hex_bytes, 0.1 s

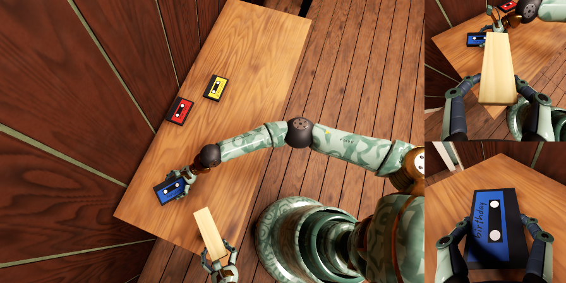R -136 720 120, -71 56 -43, -51 0 86, 58, tips 0 -35 97, 0 34 97. L -5 592 -41, -30 64 71, 92 0 39, 33, tips 0 25 96, 0 -19 96. Camera 730, -2 93 35, 100 2 0

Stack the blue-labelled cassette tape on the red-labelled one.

8488127BA7EA7FD8127B88007EB80B8007EF7FD800800800800800800C61800800800800800800
